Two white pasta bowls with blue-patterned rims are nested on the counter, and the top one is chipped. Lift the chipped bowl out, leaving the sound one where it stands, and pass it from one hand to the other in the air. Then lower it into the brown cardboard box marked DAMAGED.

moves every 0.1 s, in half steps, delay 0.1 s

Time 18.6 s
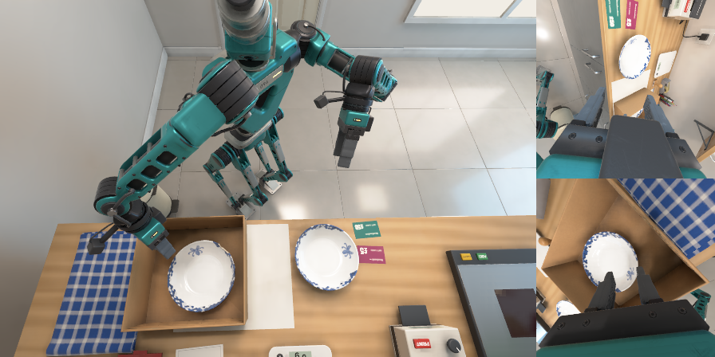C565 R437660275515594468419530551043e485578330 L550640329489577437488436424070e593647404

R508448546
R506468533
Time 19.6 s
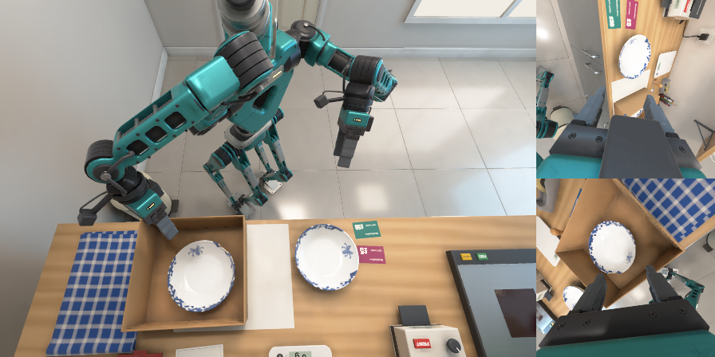C565 R439647285515594468419530551069e490576341 L550640329489577437488436424070e593647404

hold
hold
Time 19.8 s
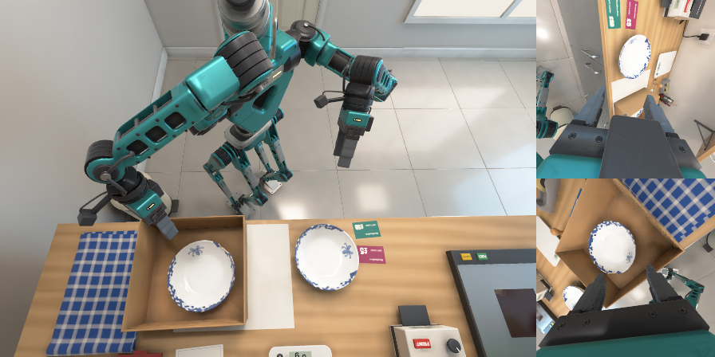C565 R439647285515594468419530551069e490576341 L550640329489577437488436424070e593647404

done
